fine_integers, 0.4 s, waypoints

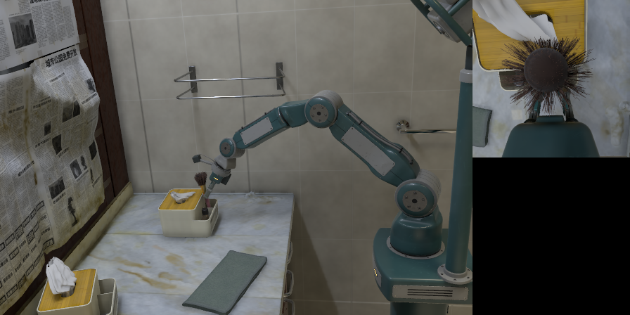R 699 -187 114, 51 0 -86, 0 -100 0, 13. Base. Camera 276 1415 873, 18 -92 -36, -98 -16 -7
69851,-18692,11383,-30271,82,-8355,1313,0,0,0

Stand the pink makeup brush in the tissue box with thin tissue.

69983,-18265,9783,-30461,117,-7420,0,-3,-25,-1
